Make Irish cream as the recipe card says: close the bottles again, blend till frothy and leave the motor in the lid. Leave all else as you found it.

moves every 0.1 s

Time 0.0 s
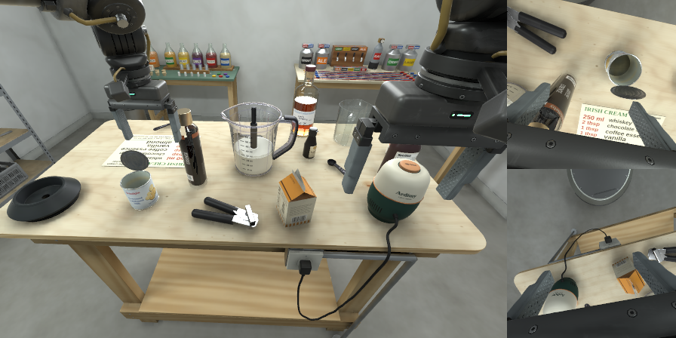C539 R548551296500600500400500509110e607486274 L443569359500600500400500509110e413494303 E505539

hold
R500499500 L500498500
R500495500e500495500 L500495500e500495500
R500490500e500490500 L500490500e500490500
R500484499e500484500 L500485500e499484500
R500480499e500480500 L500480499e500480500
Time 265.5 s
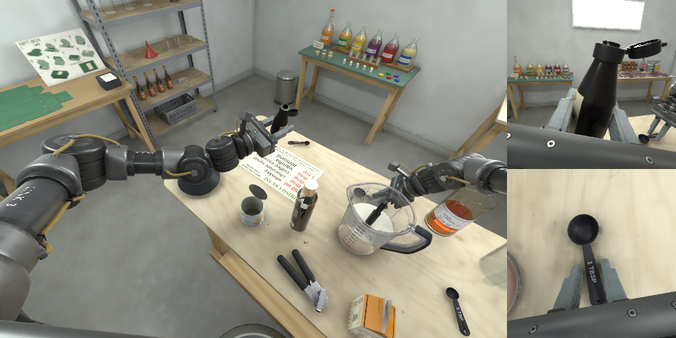C548 R612671358460588525554501584027e635570289 L527598379581498559558520421040e412582323 E505549

hold
R500499500500500500496
hold
R500500499500500500496
hold
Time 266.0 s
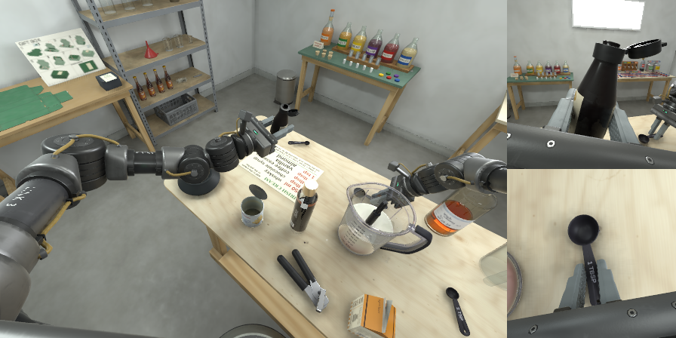C548 R612671358460588525554501584017e635570289 L527598379581498559558520421040e412582323 E505549

R500500500500500500496
R500500500
hold
hold
hold
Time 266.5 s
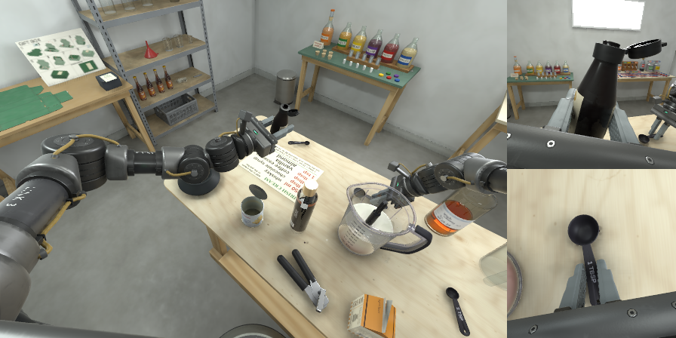C548 R612671358460588525554501584017e635570289 L527598379581498559558520421040e412582323 E505549

hold
hold
hold
hold
hold
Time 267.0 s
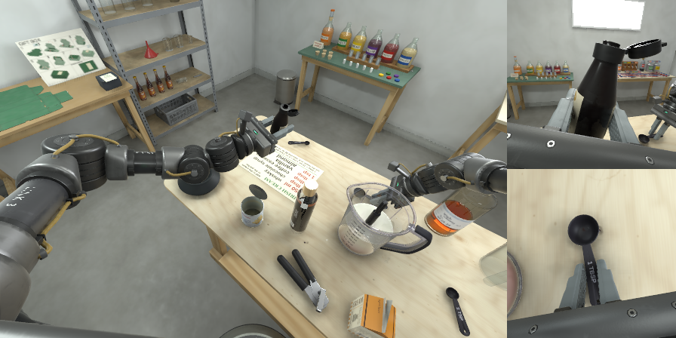C548 R612671358460588525554501584017e635570289 L527598379581498559558520421040e412582323 E505549

R500494500 L505500494497501499500
R500487500 L512499485493504498500
R500473500 L523495472487508496500
R500461499500499500500 L530491461481511495500
R501447497500497501500 L534487452478513494500e511489507
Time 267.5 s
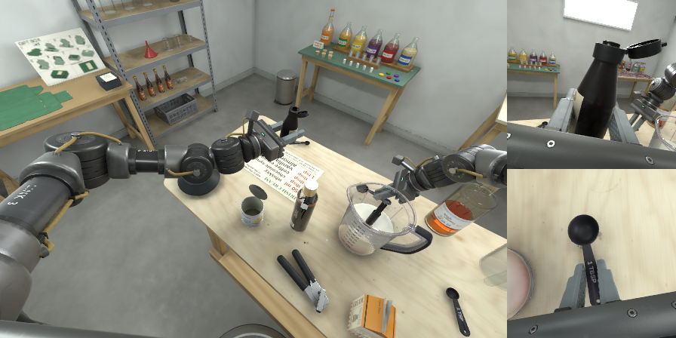C549 R612661358460588525554501584017e638563287 L535596369586503551551503414040e414580324 E505549

R500439494499495502500 L536485447477514493500e514488508
R501436490498494502500 L534485445477513493500e516491507
R501436487498493502500 L533485446478513493500e518496505
R501436482498492502500 L532488444479513494500e521500504
R500438478499491502500 L532491444480512494500e524503503
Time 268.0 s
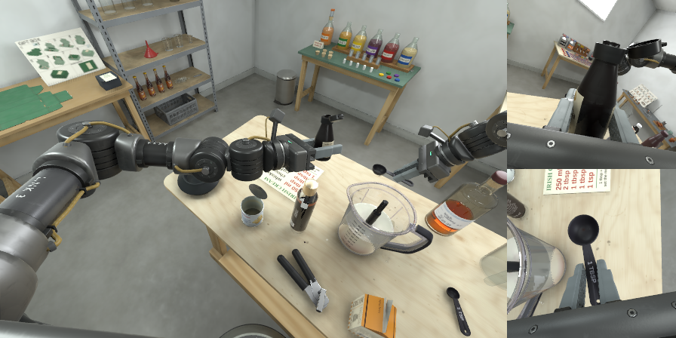C549 R613629353455587519545503589017e645543280 L553589341596508527528463412040e423577327 E505549

R499438475499490502500e510470478 L532494443481511494500
R497439472499489502500 L533497444482510494500
R494442468499489501500 L534505446483510495500
R491447464499488500500 L536511450484509496500
R483467459500486499500 L539520457487508496500
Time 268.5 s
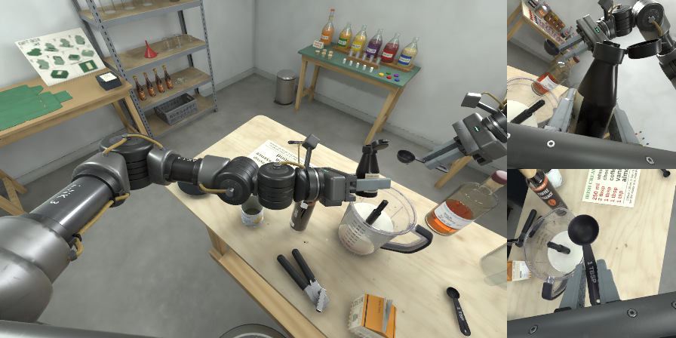C548 R611599338451587510528504596017e649529267 L570589314600505508509435425040e439585325 E505549

R475490456501485499500 L541526464489507496500
R473520462501487499500 L543530471491505497500e542529480
R476538473500490499500 L541527477493503498500e540522481
R483535482500494499500 L530519483496502499500
R488520488500496499500 L518511488
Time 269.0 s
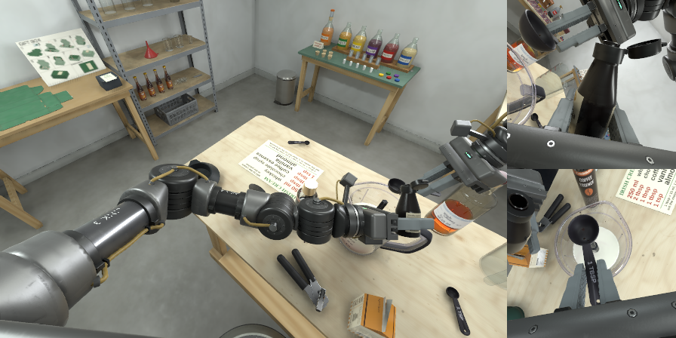C548 R599607322452588502509502600017e652532262 L590602299600500499499424435040e458599316 E505549

R492507493 L507502493
R495501496
hold
hold
hold
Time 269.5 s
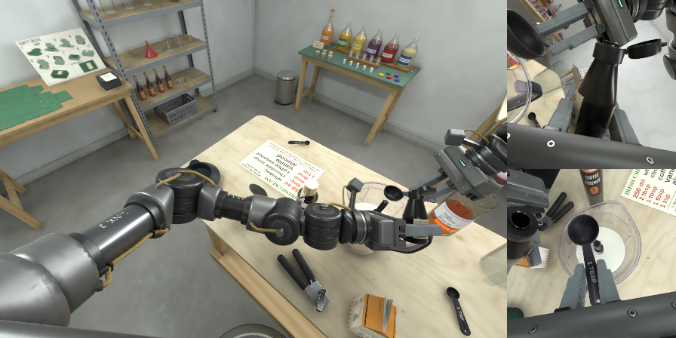C548 R598608320453588502507502600017e653533261 L592603297600500499499424435040e462600315 E505549

hold
L500500500
L500500500
hold
hold
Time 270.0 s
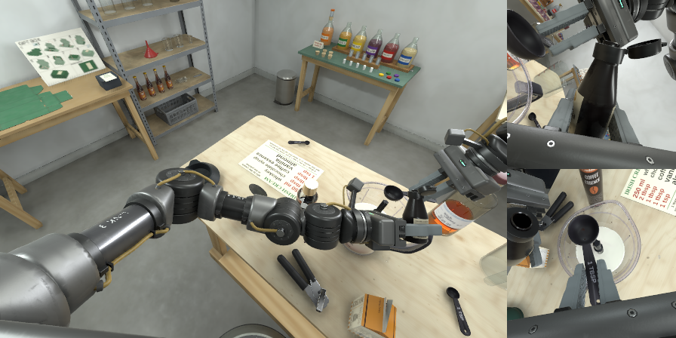C548 R598608320453588502507502600017e653533261 L592603297600500499499424435040e462600315 E505549

hold
hold
hold
hold
L500503502493500500500
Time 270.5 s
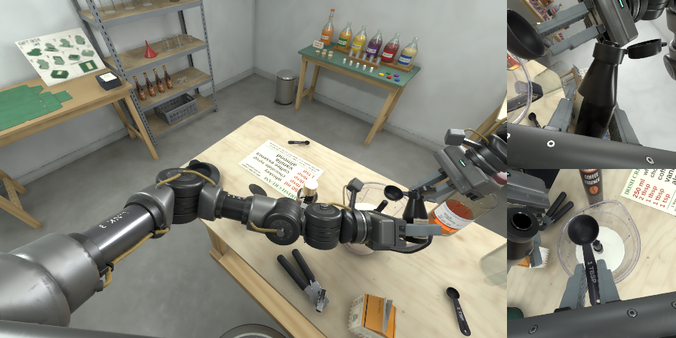C548 R598609320453588502507502600017e653533261 L592603297600500499499424435040e461600315 E505549

L501507504487500500500
L501510506484500500500
L500510507484500500500
L500506505484500500500
L499500503484500500500
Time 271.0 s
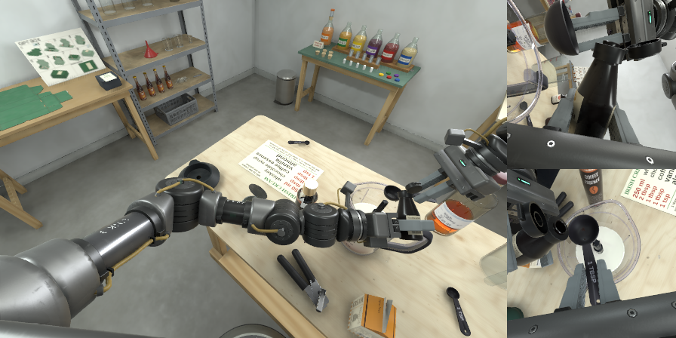C548 R598609320453588501507502600017e653533261 L593607300600500499499410457040e461604312 E505549

L500496499486500501500
L500495499489500501500
L500496498493500500500
L499497500496500500500
L499498500498500500500
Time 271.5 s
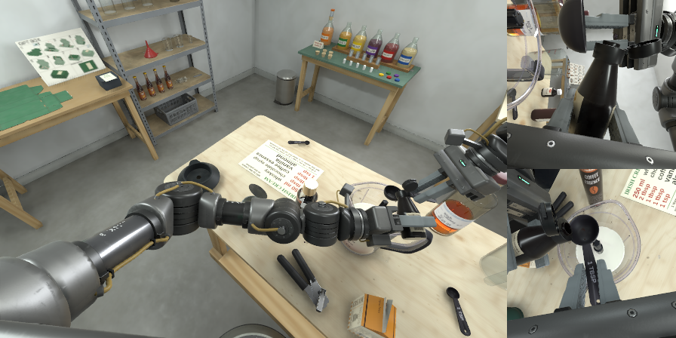C548 R598609320453588502507502600017e653533261 L592605300600500499500404473040e460606311 E505549

hold
hold
hold
hold
hold
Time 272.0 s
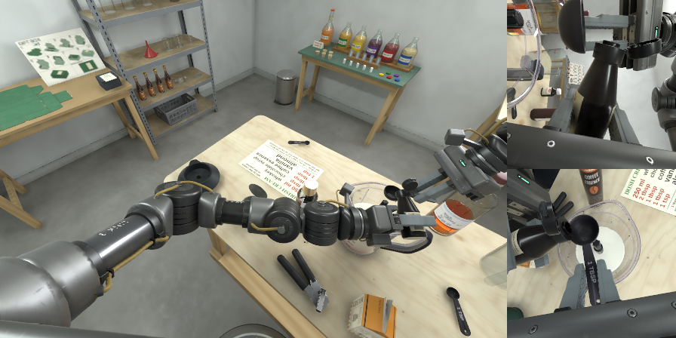C548 R598609320453588502507502600017e653533261 L592605300600500498500403474040e460606311 E505549

R500500499
hold
hold
hold
hold
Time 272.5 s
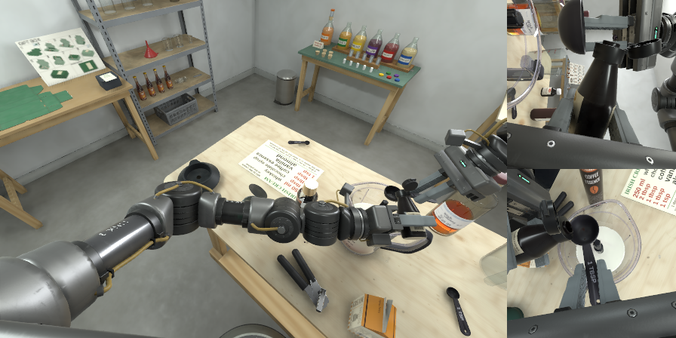C548 R598609320453588502507502600017e653533261 L592605300600500498500403474040e460606311 E505549

hold
L500498499497500500500
L500497499494500500500
L500497499495500500500
hold
